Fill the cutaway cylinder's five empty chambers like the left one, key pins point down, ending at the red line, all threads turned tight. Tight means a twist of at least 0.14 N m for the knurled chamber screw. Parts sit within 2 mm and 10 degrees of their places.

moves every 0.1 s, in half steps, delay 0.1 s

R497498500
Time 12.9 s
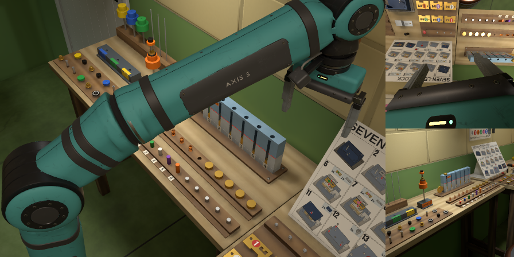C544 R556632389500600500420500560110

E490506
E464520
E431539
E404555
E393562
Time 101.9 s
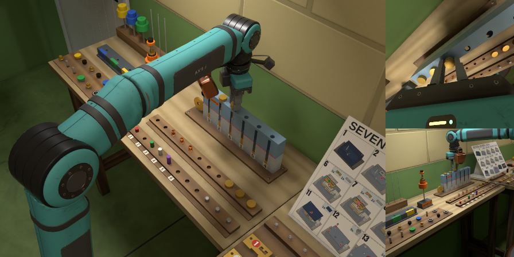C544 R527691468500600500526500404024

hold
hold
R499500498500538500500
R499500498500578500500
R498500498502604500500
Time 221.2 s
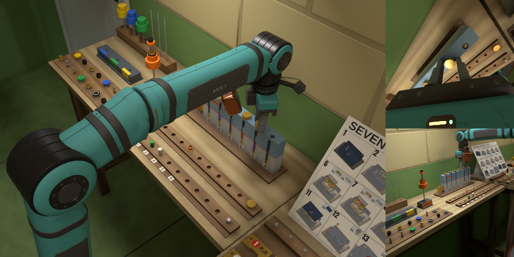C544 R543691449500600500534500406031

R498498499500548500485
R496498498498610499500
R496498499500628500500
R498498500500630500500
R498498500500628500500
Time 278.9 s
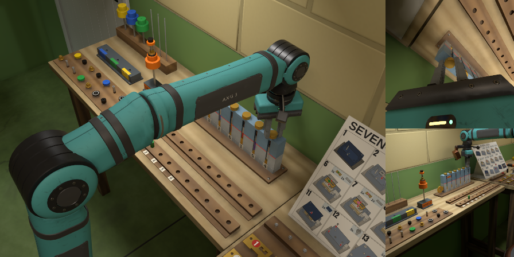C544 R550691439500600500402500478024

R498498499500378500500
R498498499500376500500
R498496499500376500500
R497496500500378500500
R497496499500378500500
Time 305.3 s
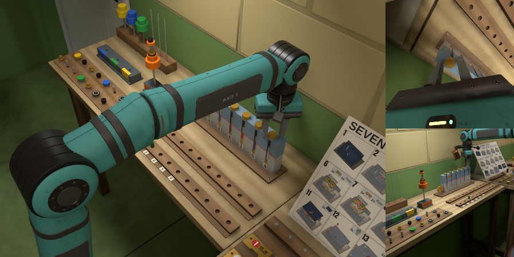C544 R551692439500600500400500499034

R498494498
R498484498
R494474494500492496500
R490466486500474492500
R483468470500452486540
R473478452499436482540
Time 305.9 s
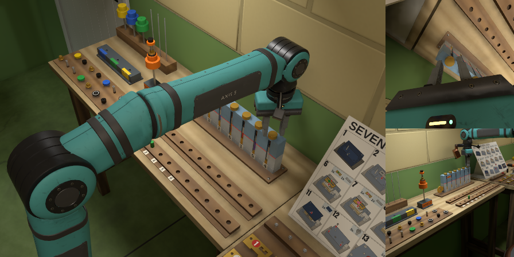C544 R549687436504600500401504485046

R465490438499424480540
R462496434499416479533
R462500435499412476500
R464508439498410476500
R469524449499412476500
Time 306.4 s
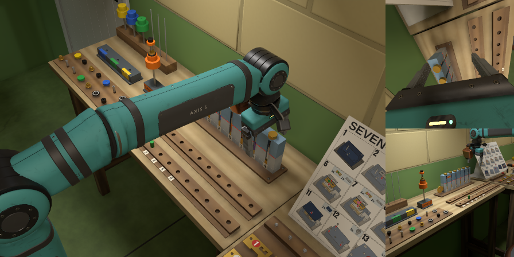C544 R542686424518598506428518433100

R484546468498416477500
R497564488498422479500
R506574504500432482500
R510570509500450487500
R511562512500472492500
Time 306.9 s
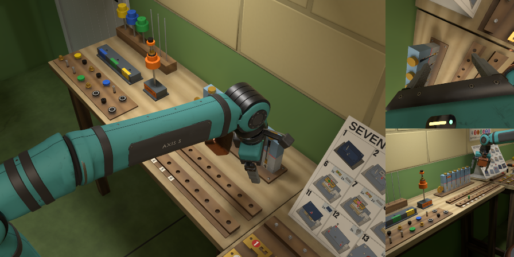C544 R540699419526595520484525404100

R514550512
R513538511
R511526509
R506514506
R502508504
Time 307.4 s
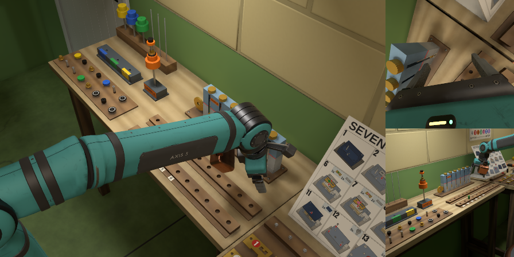C544 R544709422527594522492525403100

R502502502
hold
R500498500
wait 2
R502498504
R509500507
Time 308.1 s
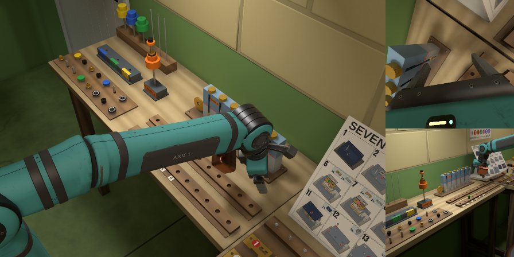C544 R544710422527594522492525403100

R509500509498500500500
R506498505
R500492502
R500486500
R498480500
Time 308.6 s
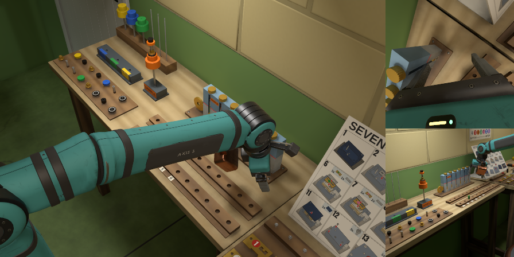C544 R546710424526594521492524403100

R498476500
R498470500
R498468500
R498468500
R498472500
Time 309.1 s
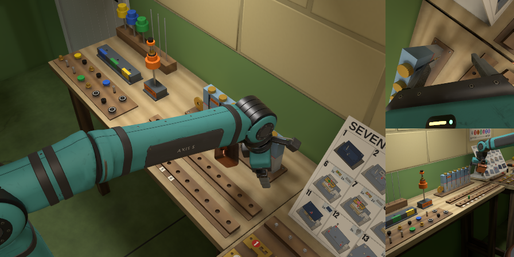C544 R546705424526594520492523403100

R496480498
R494486497
R481494493
R468506497
R453520518502500500500
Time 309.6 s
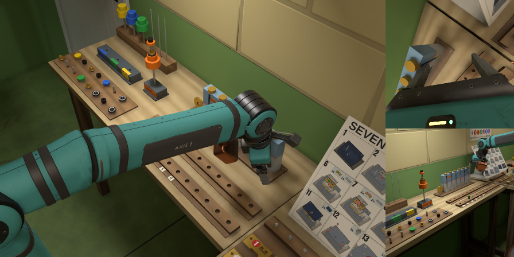C544 R544703423526594521492524403100

R448534546
R445542567
R444544571
R449538564
R456532556
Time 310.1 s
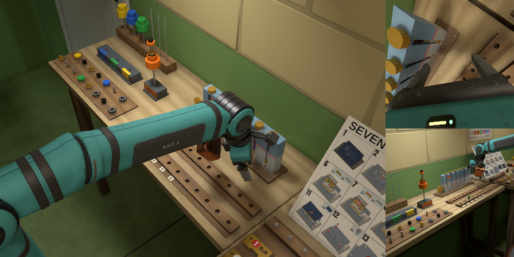C544 R531712436527594521492524403100

R477520540
R494510527
R507502513
R509498509
R506496505
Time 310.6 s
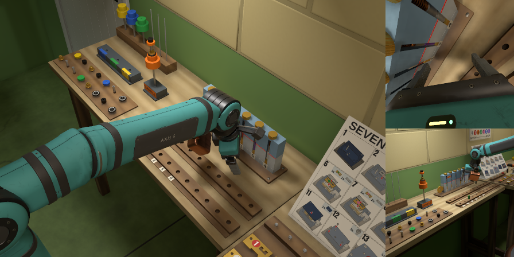C544 R530715443526594521492524403100

R504496504
R502494500
R500490500
R500482500
R500478500
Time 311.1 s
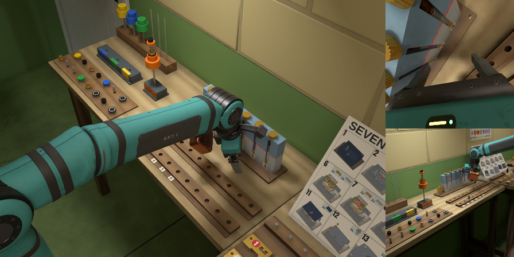C544 R530714443526594521492524403100

R498472500
R498470500
R498466500
R500466500
R498468500
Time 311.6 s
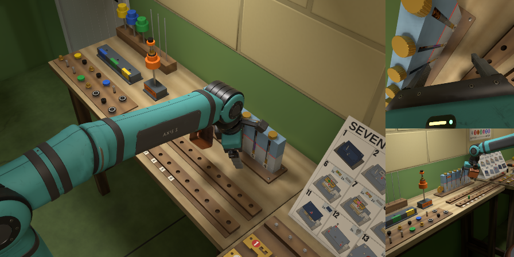C544 R530709443526594521492524403100

R498468500
R498470500
R498472500
R496482498
R494486496
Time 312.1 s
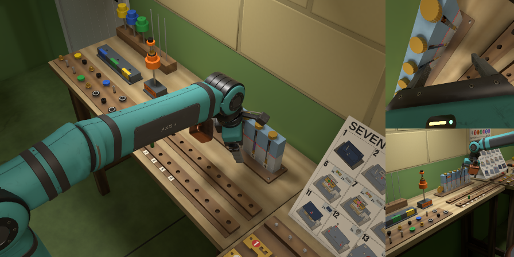C544 R530703443526594521492523403100

R481494493
R467504495
R455514518
R448522546
R443526569
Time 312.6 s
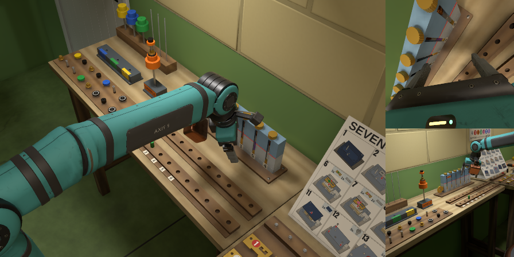C544 R523704446527594521492524403100

R444528573
R449524564
R458520554
R477512538
R494506525
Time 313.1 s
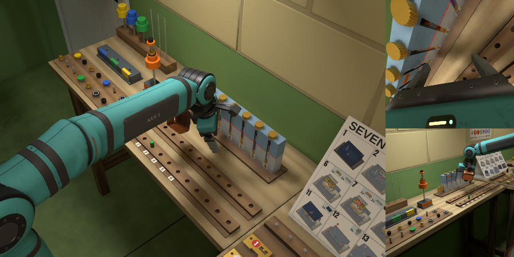C544 R513710459527594521492524403100

R507500513
R509498509
R506498505
R504496504
R502492500
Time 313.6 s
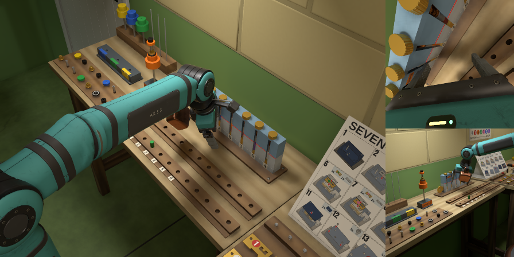C544 R514711463526594521492524403100

R502486500
R500480500
R500476500
R500472500
R500468500
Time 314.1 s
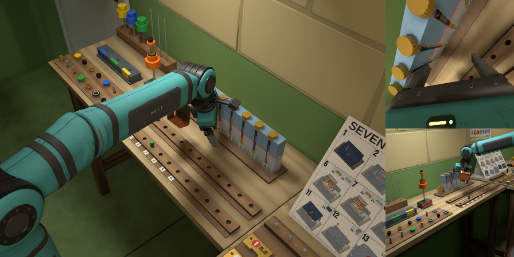C544 R515708463526594521492524403100

R498468500
R498472500
R498480500
hold
hold
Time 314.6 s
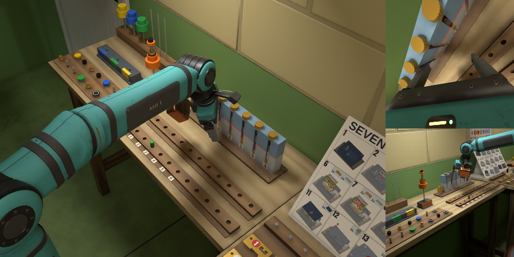C544 R514703463526594521492523403100

hold
R491488493
R485478483502500500500
R483460469496492504500
R493446460489484511500
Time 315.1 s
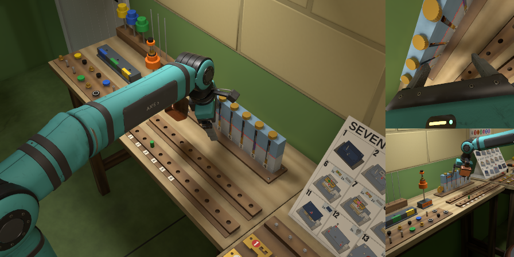C544 R512699460525594521493523403100

R509430453481474515500
R522420449477470519500
R534416450476466522500
R540418452475466523500
R550432460476470520500
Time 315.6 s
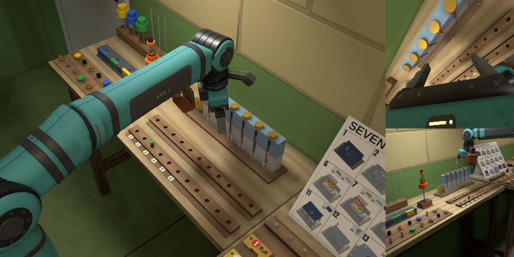C544 R519681449506600507517506402100

R553446471480474515500
R550464483488484510500
R541476491
R526486494
R516492496
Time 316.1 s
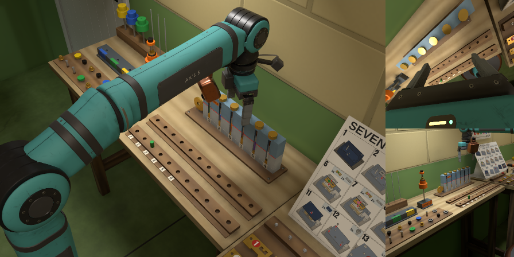C544 R528674446499600500526501403100

R507496498
hold
hold
hold
hold
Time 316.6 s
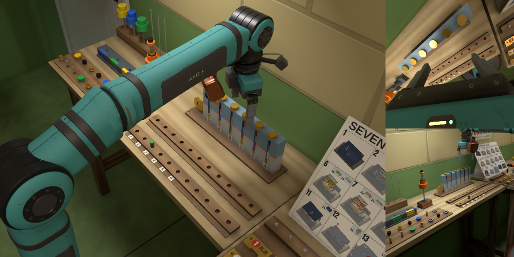C544 R529674446499600500526500403100

hold
hold
hold
hold
hold
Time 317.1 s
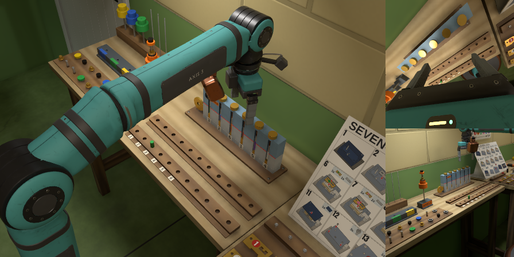C544 R529674446499600500526500403100

done
